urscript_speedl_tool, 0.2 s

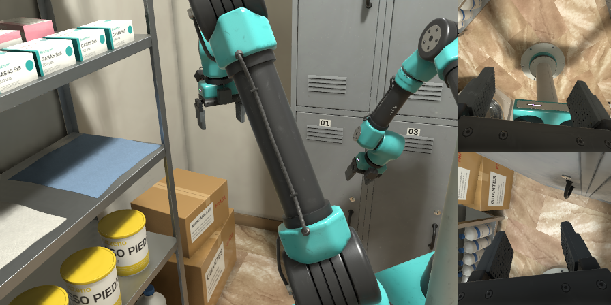R 411 782 1357, -33 84 43, 94 33 9, 63. L -42 429 1069, 0 100 0, 94 0 35, 94. Camera 1515, -2 44 90, 100 5 0

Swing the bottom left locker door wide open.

speedl(in_tool([-0.119, 0.057, 0.199, -0.32, 0.39, 0.14]), a=5) # right
rq_move(92) # right
speedl(in_tool([0.000, 0.000, 0.000, 0.00, 0.00, 0.00]), a=5) # left
rq_move(0) # left
